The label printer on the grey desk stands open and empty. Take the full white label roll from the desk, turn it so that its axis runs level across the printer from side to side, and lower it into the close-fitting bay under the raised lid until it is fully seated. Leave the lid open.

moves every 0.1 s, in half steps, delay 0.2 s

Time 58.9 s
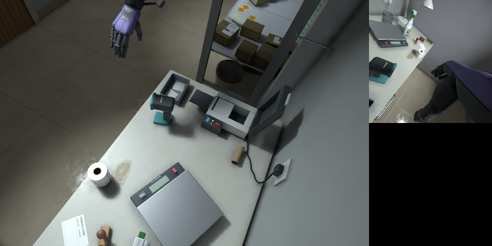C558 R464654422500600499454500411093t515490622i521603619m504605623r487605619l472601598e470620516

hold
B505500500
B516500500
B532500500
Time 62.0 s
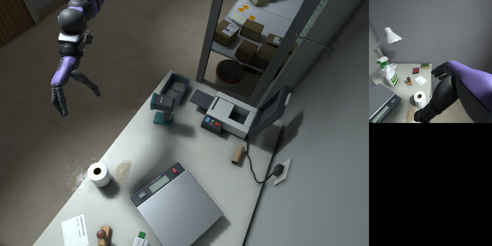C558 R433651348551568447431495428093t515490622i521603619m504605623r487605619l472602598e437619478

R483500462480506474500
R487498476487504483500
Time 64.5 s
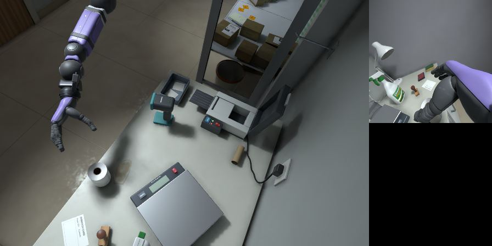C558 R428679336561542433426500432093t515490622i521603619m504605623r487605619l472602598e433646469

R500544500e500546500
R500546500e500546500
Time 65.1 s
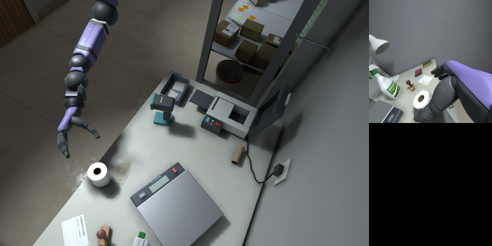C558 R428694336561542433426500432093t515490622i521603619m504605623r487605619l472602598e433660469

R500544500e502546501
R500546500e500546500
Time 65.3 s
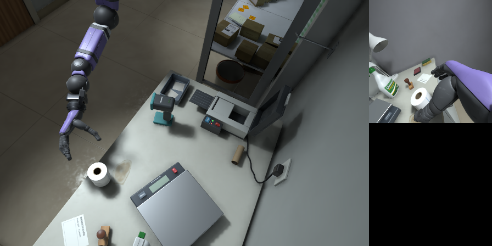C558 R428699336561542433426500432093t515490622i521603619m504605623r487605619l472602598e433664469

R500544500e502546501
R500536500e501546503
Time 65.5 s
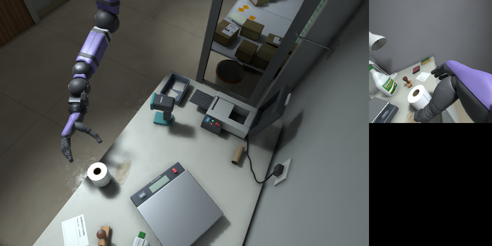C558 R428704336561542433426500432093t515490622i521603619m504605623r487605619l472602598e433669469

R500524500e501538503
R500514500e501522503
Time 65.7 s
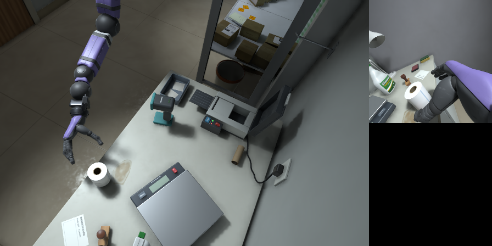C558 R428707336561542433426500432093t515490622i521603619m504605623r487605619l472602598e433673470

hold
hold
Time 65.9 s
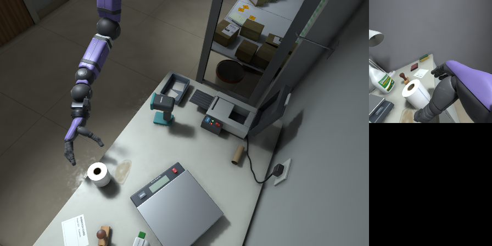C558 R428709336561542433426500432093t515490622i521603619m504605623r487605619l472602598e433676470

hold
hold
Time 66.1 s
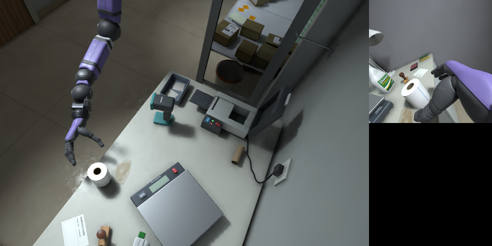C558 R428709336561542433426500432093t515490622i521603619m504605623r487605619l472602598e433676470

R511512481t500503500i500497501m500497500r500497500l500498501
R523524458t500505500i500496501m500495500r500495500l500497502
R537532438i500496501m500495500r500495500
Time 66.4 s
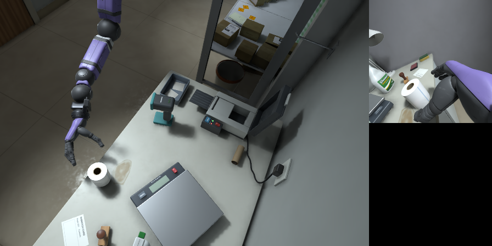C558 R428710335561542433426500433093t515491622i521603619m504604623r487605620l472601599e433676469

R539534435500502500500t500505500m500495500r500496500
R537532450t500504500m500495500r500496500l500497501
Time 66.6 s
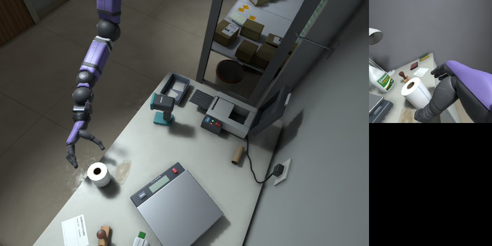C558 R432713329561542433426500432091t515495622i521600620m504601623r488601620l472599600e433673462

R530522465m500497500l500497502
R518514481i500497501l500498501
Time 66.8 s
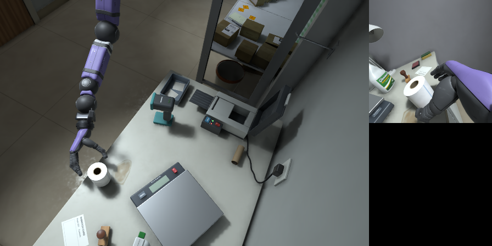C558 R436716323561542433426500433086t515497622i521599620m504598623r488598620l472598601e434669454

R510510487t500501500l500499501
hold
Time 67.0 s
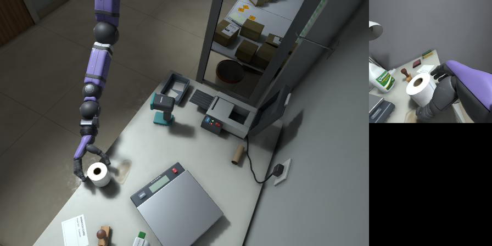C558 R438718321561542433426500433084t515498622i521598620m504597623r488597620l472596601e435666451

hold
hold
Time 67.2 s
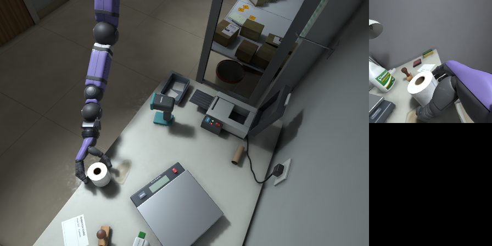C558 R438718320561542433426500433083t515499622i521596621m504597623r488597620l472596602e435665449

hold
hold
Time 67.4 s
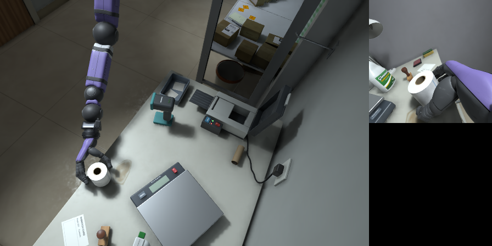C558 R438718320561542433426500433082t515499622i521596621m504597623r488597620l472595602e435665449

Rt500505500i500499500m500495500r500496500l501496502
hold
Ri500497501m500495500r500496500l500496502
Rt500504500i500489502m500495500r500496500l500496502
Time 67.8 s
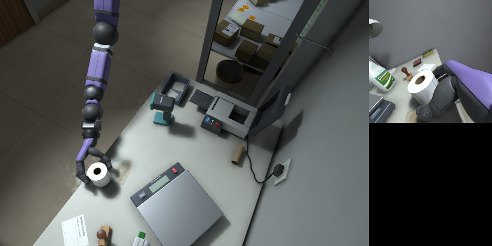C558 R438718320561542433426500433077t515502622i521595621m504593623r488594620l472592603e435665449

Ri500487501m500495500r500496500l500496501
Rt500503500i500491501m500495500r500496500l500496501
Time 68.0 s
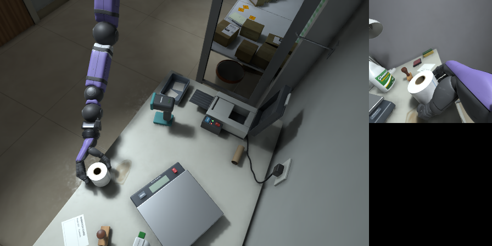C558 R438718320561542433426500433074t515503622i521593622m504591623r488592620l472591604e435665449

Rt500499500i499500500m500495500r500496500
Rt500498500i500501500m500495500r500496500l500501500
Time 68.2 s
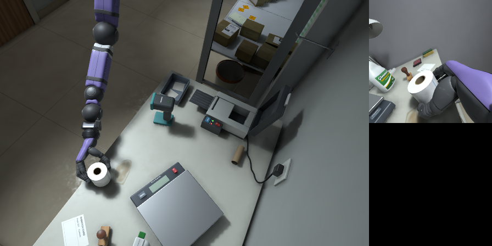C558 R438718320561542433426500433066t515505622i521585623m504588623r488590620l472588605e435665449

Rm500495500r500496500
Rm500499500r500496500l500501500
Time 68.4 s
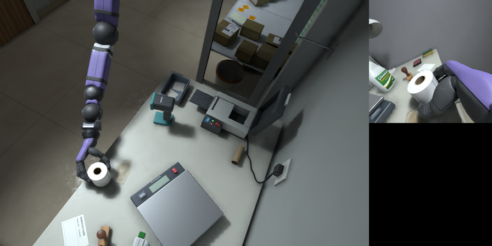C558 R438718320561542433426500433066t515504622i521586623m504585623r488587620l472586605e435665449

Rt500511500i500495501m500498500r500494500l500493502
Rt501523498i500489500m500495499
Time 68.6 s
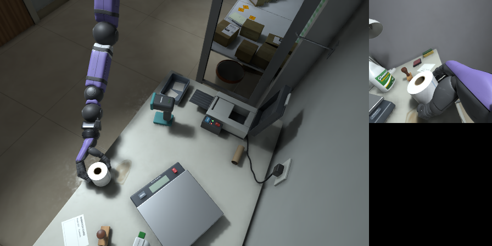C558 R438718320561542433426500433066t515503622i521586623m504583623r488583620l472588605e435665449

Rt501530496i500485500m500492499
Rt501527496m500491498r500496499
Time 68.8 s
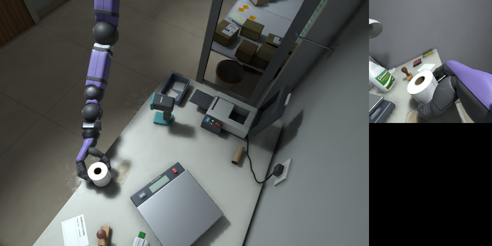C558 R438718320561542433426500433062t515507622i521584623m504583623r488582620l472582606e435665449

Rt501528495i499482499m500488498l500498500
hold
Rr500495500
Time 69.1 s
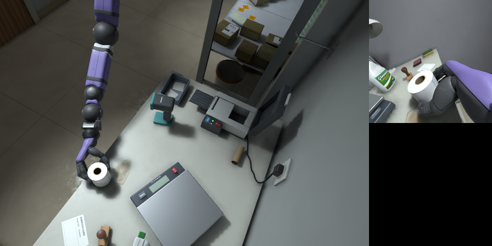C558 R438718320561542433426500433061t516508623i521585623m504583623r488582619l472581607e435665449

hold
hold
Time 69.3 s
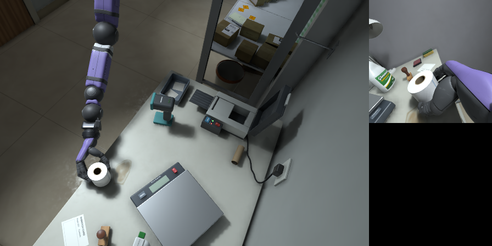C558 R438718320561542433426500433061t516508623i521584623m504583623r487582619l472579607e435665449

R503480499500498500500
R504462500501494505500
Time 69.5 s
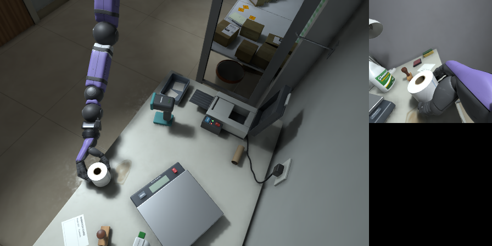C558 R438718320561542433426500433061t516508623i520584623m504583623r487582619l472579607e435665449

R512452503500484523500
R521458508502472540500
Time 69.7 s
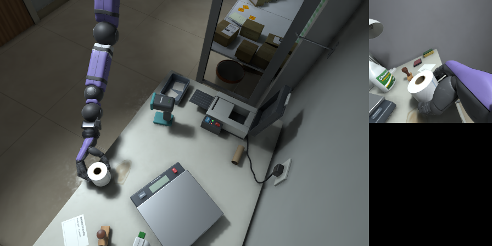C558 R439714320561544435428498431061t516508623i520584623m504583623r487582619l472579607e435667451

R528464512502462552500
R530474513501460557500
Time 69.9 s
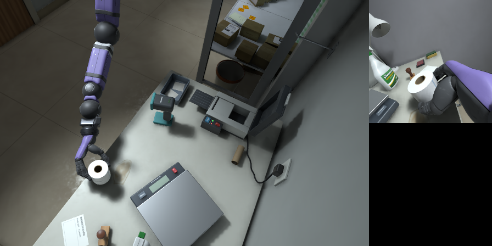C558 R441711321560552439434490426061t516508623i520584623m504583623r487581619l472579607e435668453

R529486515501460557500
R531496514502460555500t499527494
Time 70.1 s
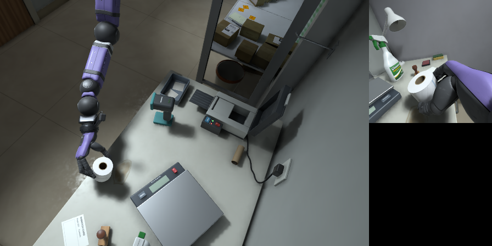C558 R444709323555567450452477416061t516508623i520584623m504583623r487581619l472579607e434669454

R531502514502460555500
R532504512504460556500
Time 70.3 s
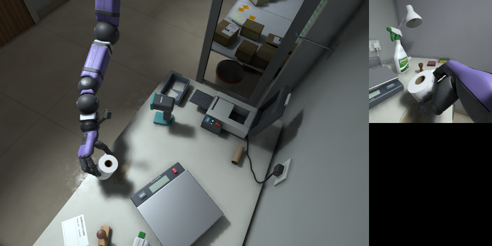C558 R446709325550575456464471411061t516508623i520584623m504583623r487581619l472579607e434668454

R535506516504460556500
R536504517504458556500
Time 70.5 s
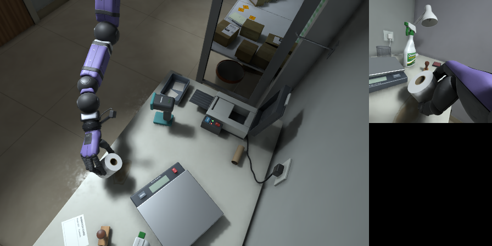C558 R450710327536586465488467406061t515508623i520584623m504583623r487582619l472579607e435668453

R536502517503458558500
R535500516501460557500
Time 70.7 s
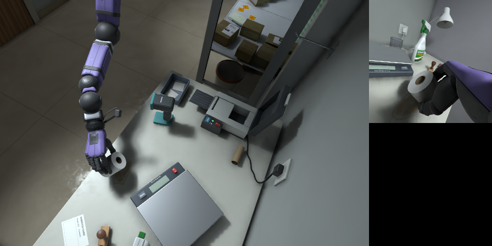C558 R453711329523593470508468406061t515508623i520584623m504583623r487582619l472579607e436668452

R534502518502460555500
R533506519502460555500
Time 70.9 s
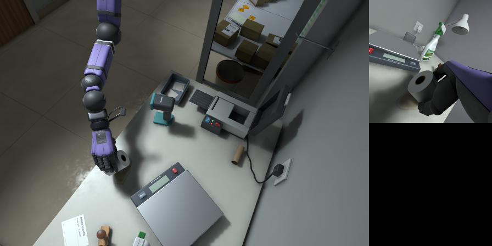C558 R455711330512595472523470407061t515508623i520584623m504583623r487582619l472579607e438667451

R534508518501460557500
R535514519502460555500
